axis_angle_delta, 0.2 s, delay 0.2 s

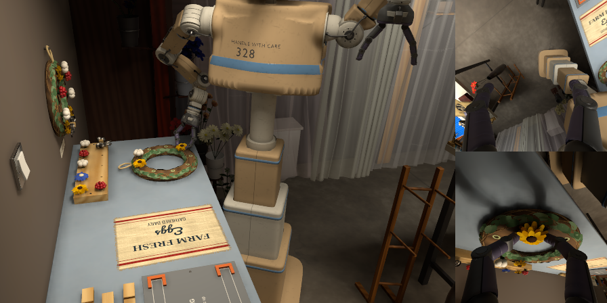R -38 -364 902, 47 -18 -86, 35 94 0, 40, tips 0 -28 145, 0 29 146. L 272 386 1442, 0 0 -100, 0 -100 0, 126, tips 0 75 146, 0 -74 147. Base. Camera 1487 227 1719, -86 -21 -46, -25 97 3

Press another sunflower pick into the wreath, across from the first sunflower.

right position: 0.0 0.0 0.5; rotation: 0.37 0.89 0.28 0.5; gripper: 2.5; thumb: 0.0 3.0 -1.2; index: 0.0 -4.5 -2.1
left position: 0.0 -0.1 0.0; rotation: 0.98 0.06 -0.19 0.1
base: 0.0 0.0 0.0
